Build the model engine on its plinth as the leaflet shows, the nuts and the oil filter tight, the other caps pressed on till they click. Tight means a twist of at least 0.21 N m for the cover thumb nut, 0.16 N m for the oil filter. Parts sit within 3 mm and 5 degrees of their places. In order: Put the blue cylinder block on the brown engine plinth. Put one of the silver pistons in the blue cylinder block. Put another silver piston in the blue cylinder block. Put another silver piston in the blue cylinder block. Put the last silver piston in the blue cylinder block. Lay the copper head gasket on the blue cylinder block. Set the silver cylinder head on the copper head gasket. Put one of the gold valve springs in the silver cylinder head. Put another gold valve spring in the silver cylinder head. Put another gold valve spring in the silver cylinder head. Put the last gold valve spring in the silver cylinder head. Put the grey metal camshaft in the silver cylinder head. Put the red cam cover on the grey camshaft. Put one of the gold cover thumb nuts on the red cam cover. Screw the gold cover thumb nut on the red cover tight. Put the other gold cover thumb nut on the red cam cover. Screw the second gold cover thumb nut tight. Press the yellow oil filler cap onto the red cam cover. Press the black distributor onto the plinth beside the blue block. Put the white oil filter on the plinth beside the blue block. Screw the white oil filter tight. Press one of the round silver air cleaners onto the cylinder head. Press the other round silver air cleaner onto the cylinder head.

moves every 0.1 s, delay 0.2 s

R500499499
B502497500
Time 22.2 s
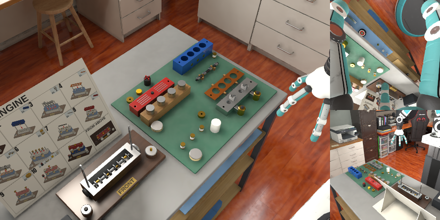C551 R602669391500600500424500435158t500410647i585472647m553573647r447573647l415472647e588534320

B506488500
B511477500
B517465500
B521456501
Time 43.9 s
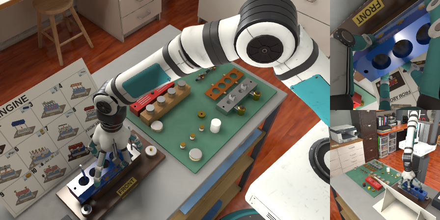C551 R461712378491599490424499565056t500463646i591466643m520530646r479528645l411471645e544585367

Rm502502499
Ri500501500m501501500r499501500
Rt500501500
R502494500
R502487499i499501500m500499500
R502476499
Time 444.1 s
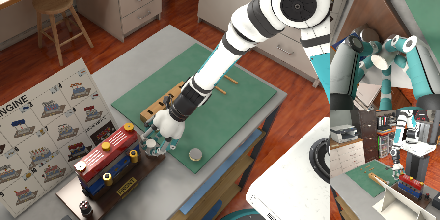C551 R491718394450585483561521424030t500477646i519489645m515519646r490519646l475493647e562574381

R501498500499501501500t500503499i497505498m495497498r501494498l507499498
R501498500500500501500t500499500i500499500m501500500r500501500l499500500
R501499500500500501500i501500500m501501500
Rt500499500r499500500
Ri501500500m500501500l500500499
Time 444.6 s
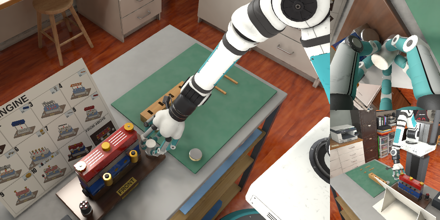C551 R491718394450585483562521424033t500475646i520487646m516520646r490522647l473493648e562574380

R501497500t500498500i503500500m501502500r498501500l498499500
R501489500500500500500r498501499l498499499
R502480500501499500500m501502500r498501499
R504469500504494499500
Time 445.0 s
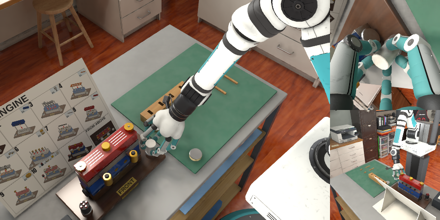C551 R490715394450585483561521424037t500473646i523487646m518522646r488523646l472492647e563573380

R505464500508488497500r499501500
R506466501511483495500t500499500i502502501m499500500r497501501l501500500
R506473501513479494500i503503501r497500501
R507478502514477494500t500499500
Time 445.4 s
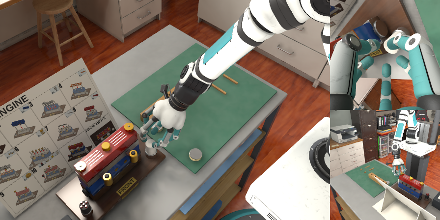C551 R493702394457589485576527441039t500473646i524489646m517523646r486523646l471492647e573566373

R507481502513477494500t500499500i502502500r498500500l501499500
R507482502512476493500
R508483503511476492500
R508483503510476492500
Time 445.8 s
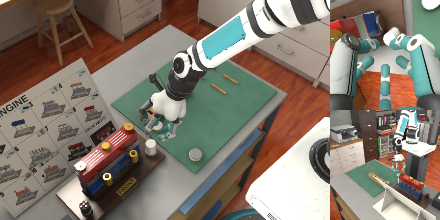C551 R495694395470595490593527477041t500472646i526491646m517523646r483523647l472491647e578563368

R507483502509476492500
R507483501509476492500
R506482501507478493500
R505482501504484495500
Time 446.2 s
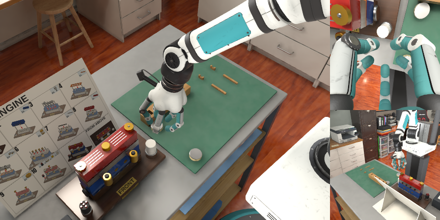C551 R498688396483598494598518510041t500472646i527491646m517523646r483523647l473491647e580561365

R504485501502491497500
R503492500501496498500
hold
hold
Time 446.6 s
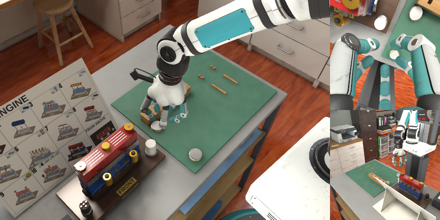C551 R499682396489599496596511527041t500472646i527491646m517523646r483523647l473491647e582561364

Rt500499501i502500501m500501501l499500500
Rt500490504i515495505m506509504r494508504l486496504
Rt500469506i545485504m518525506r482525506l466489505
Rt500454502i565479493m527537502r473536502l431478491
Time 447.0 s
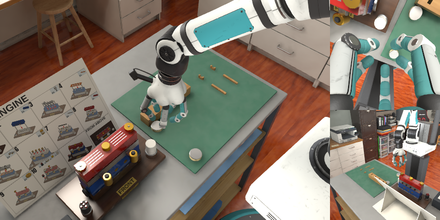C551 R499682396490599496596511527046t500468648i531490648m518525648r482525648l469490648e582561364

Rt500451495i566479479m529540496r471540496l436479484
Rt500469494i544486479l453485479
hold
Ri509497493l489496491
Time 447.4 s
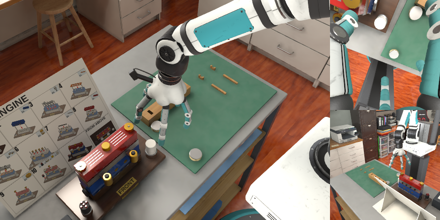C551 R499682396490599496596511527153t500414648i604466636m549568649r451568649l398467638e582561364

hold
hold
R503497500501497500500t500505500m499499500r501499500
R504496500501493500500t500509500m497496500r503496500
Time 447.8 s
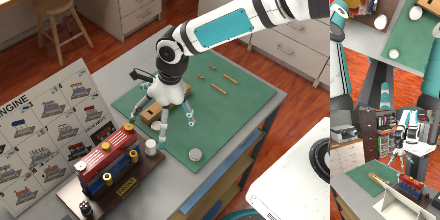C551 R499682396490599496596511527158t500410647i612464630m553572647r448572647l387463629e582561364

R506496499501489500500t500511500m495493500r505493500
R507498499502486500500t500510500m494492500r506492500
R508499499502483500500t500507499m494492499r506492499
R509500499502480500500t500505499m494492499r506492499
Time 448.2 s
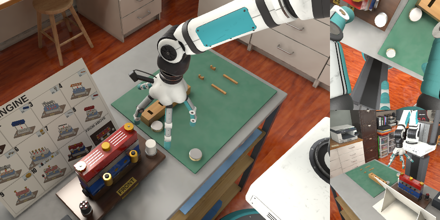C551 R501681396490599497589510544139t500424647i612464630m546564647r454564647l387463629e583560363

R510501499502480500500t500504500m494492500r506492500
R509501499502480500500t500506500m494492500r506492500
R509502499502480500500t500507500m494491500r506491500
R510503499502480500500t500507500m493491500r506491500
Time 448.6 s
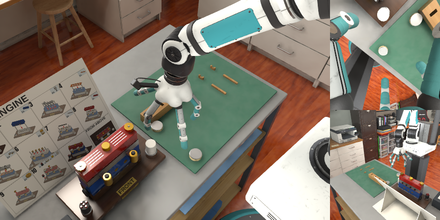C551 R505682396491600497572508569118t500431646i612464630m539553647r461553647l387463629e585560363

R510503499502480499500t500508500m493491500r506491500
R509503499502480499500t500508500m493491500r507491500
R509504499502480500500t500508500m493491500r507491500
R509504499502480500500t500507500m493490500r507490500
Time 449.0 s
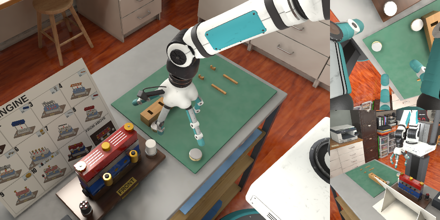C551 R508684395493600498547505588093t500441646i612464630m531542647r469543647l387463629e586559362

R510504500501480499500t500508500m493490500r507490500
R510505499501480499500t500509500m493490500r507490500
R509505499501480500500t500511500m494491500r506491500
R509505499502480500500t500511500m497496500r503496500
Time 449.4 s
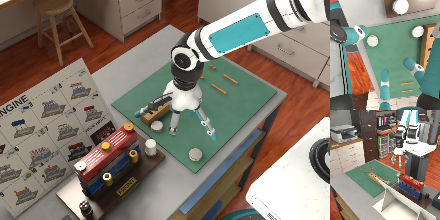C551 R512686395494600498518503598067t500451646i612464630m522531647r478531647l387463629e587559362

R509506499502480500500t500511500m498497500r503497500
R509506499501480499500t500511500
R509507499501480499500t500503499i500500499m497495498r503495498
R509508499501480499500t500500501i501500499m499499500r500499500
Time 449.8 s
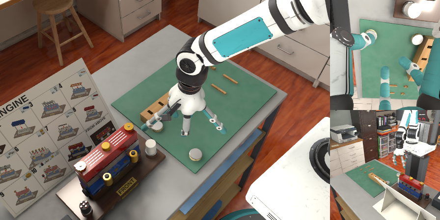C551 R515689395496600499488501599051t500465646i612464630m519527647r481527647l387463629e587559362

R510508499501480500500t500502500
R509508499501480500500t500506498i502499498m498497499r502497499l501501501
R509509499501480499500t500501500i503499497m501501500r500501500l500501500
R509510499501480499500t500500501
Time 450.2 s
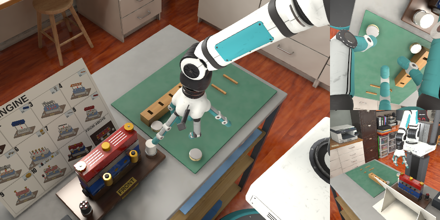C551 R519693394497600499459499591045t500468645i610464632m518524646r482524646l388464630e587559362

R509512499501480500500t500499501i503499497l499500499
R510513499501480499500
R510514499501480499500
R509515499501480499500i503499497
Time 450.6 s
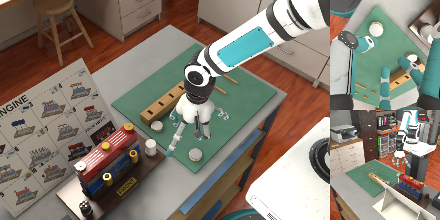C551 R522698394498600500436499577049t500467647i611464631m519526646r481526646l387464629e585560364

R509519499500480499500
R508522499500481499500
R507522500501485500500
R506521500501489500500
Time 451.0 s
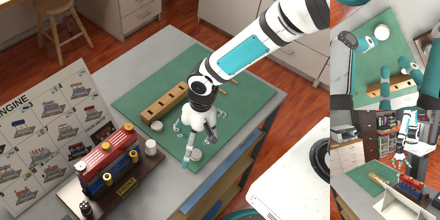C551 R525708393500600500414500552049t500467646i612464630m519526646r481526646l387464629e580562366

R504519500500494500500
R503516500
R502511500500499500500
R502507500500498500500
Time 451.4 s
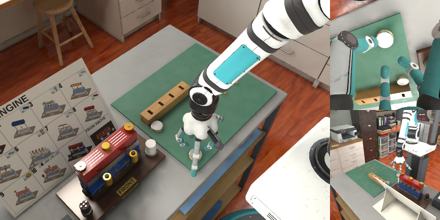C551 R527716393500600500411500545049t500467646i612464630m519526646r481526646l387464629e573565370

R501503500
R501501500
hold
hold
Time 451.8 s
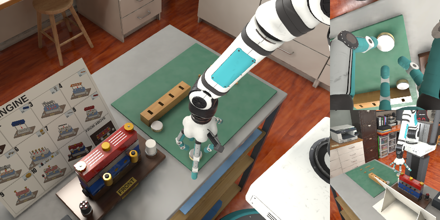C551 R527717393500600500410500543049t500467646i612464630m519526646r481526646l387464629e571566371

R502509500
R502519500500500501500
R502522500
R501520500
R501516500
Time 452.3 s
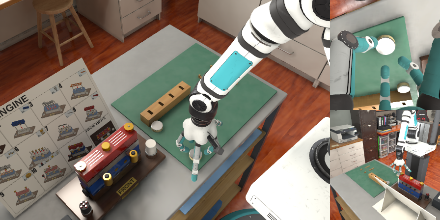C551 R527724393500600500410500543049t500467646i612464630m519526646r481526646l387464629e566569373

R501511500
R502506499
hold
hold
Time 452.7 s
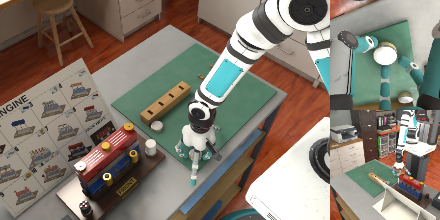C551 R527729393500600500410500543049t500467646i612464630m519526646r481526646l387464629e562573376

Rt500501500i501499499m499499500r501499500
Rt500505500m497496500r503496500
Rt500508500m495494500r505493500
Rt500510500i501500499m494492500r506491500
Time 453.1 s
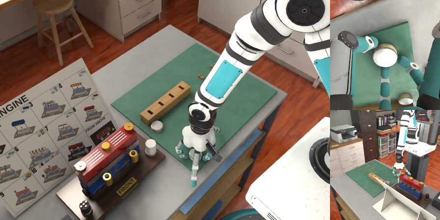C551 R527730393500600500410499543043t500470647i612463630m518524646r483524647l387464629e562573376

Rt500505500m497496500r503496500
Rt500504498m498497498r502497498l501500501
Rt500508495i498501502m496494496r504494496l505501504
Rt500512493i495502504m494491494r507491494l506501505
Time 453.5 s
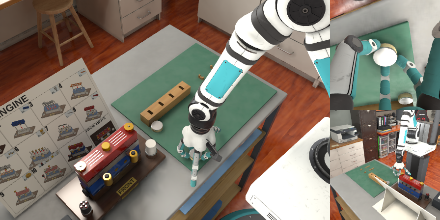C551 R527730393500600500410499543038t500473647i611464631m516522647r484522647l388464630e562573376

Ri493502506r506491495l506502505
Ri493502505l506502505
Ri496501503m494492496l506502505
Ri497501502l506502504
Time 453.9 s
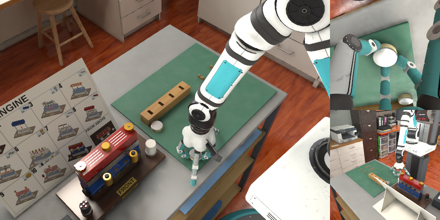C551 R527730393500600500410500543036t500474646i603466638m516521646r485521647l394466635e562573376

Ri495502503l506502504
R501497500i496501502l506502504
R501488500i496501502l507502504
R500477499500499500500i495502503l507502504
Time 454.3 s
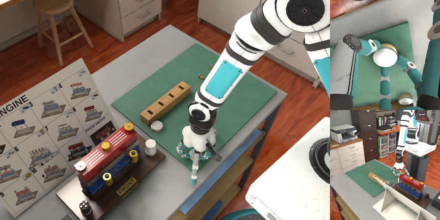C551 R527729393500600500410500543036t500474646i598468641m516522646r485521647l402468640e562572376

R496463497500496500500
R491453494500492500500i495502502l504501502
R483447490500487500500
R475447485500482500500
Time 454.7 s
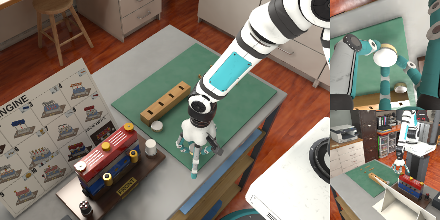C551 R524712391499600500406499535036t500474646i591471644m516522646r485521647l409470644e573565369

R467451481500477500500i498500501l502501501
R462456478500473500500
R457462476500470499500
R454467474500467499500
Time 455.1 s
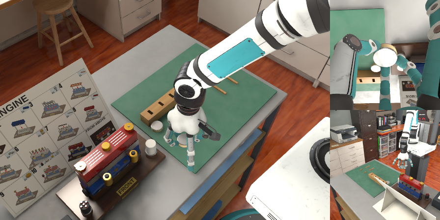C551 R508692383499600501400499500036t500474646i589471645m516522646r485521647l411471645e581560361

R452473472499465500500
R450478471499464500500
R449484471500464500500
R449490471500464501500
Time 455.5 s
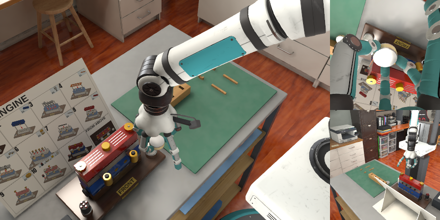C551 R490682372500600501410501455036t500474646i589471645m516522646r485521647l411471645e574563358

R450498471499464501500
R454506473499466501500
R466517480500475501500
R479525488500484501500
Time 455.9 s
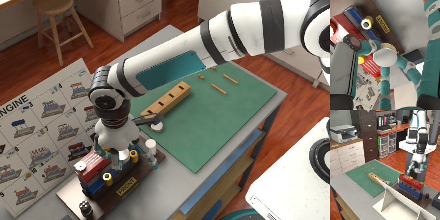C551 R467681360500600500446500416036t500474646i589471645m516522646r485521647l411471645e558571355

R491525495
R498519499500498501500
R502510500
hold
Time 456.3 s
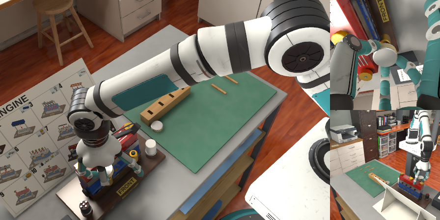C551 R461692356500600501459501409036t500474646i589471645m516522646r485521647l411471645e550577354

hold
hold
R501500500
R501502500499501500500
R501503500
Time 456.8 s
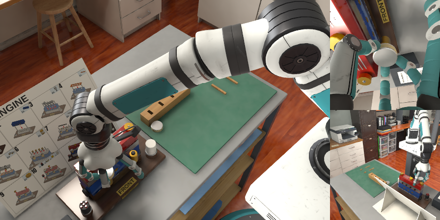C551 R461692356499600501459500409036t500474646i589471645m516522646r485521647l411471645e550577354

R501503501
R501504500
R501504500
R501504500
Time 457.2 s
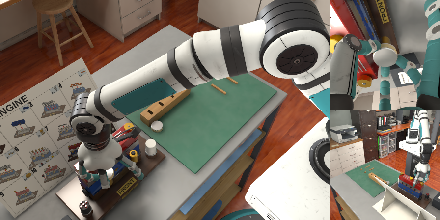C551 R461694356500600500458500409036t500474646i589471645m516522646r485521647l411471645e549578354

R501504500
R502504500
R502504500
R502503500
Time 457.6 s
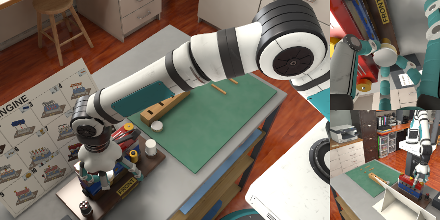C551 R461696356500600500458500409036t500474646i589471645m516522646r485521646l411471645e548579354

hold
R501502500
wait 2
R501501500t500505498m497496498r503496498
R501500500t500501500m499500500r500500501
Rt500499500m500501500r500501500
R501500500m500501500r499501500
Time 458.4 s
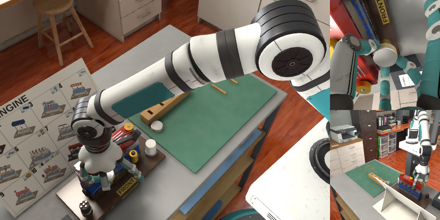C551 R461697356500600500458500409038t500473647i589471645m517522646r485521647l411471645e548579354

Rm501501500
R502497500t500499500r499501500
R502489500t500498500m502502500r498502500
R502481500m501501500
R501478500i508498496r498502500l492497496
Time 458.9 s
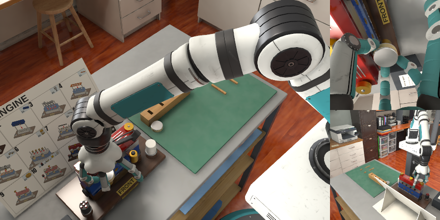C551 R461695356500600500458500409042t500471646i589471645m518524646r484523646l411471645e548579354

R502481500t500499500i513496492m500501500l487496492
R501488500i513496492l486495491
Rt500499500i513496491r499501500l487496491
Ri509497493l490497492
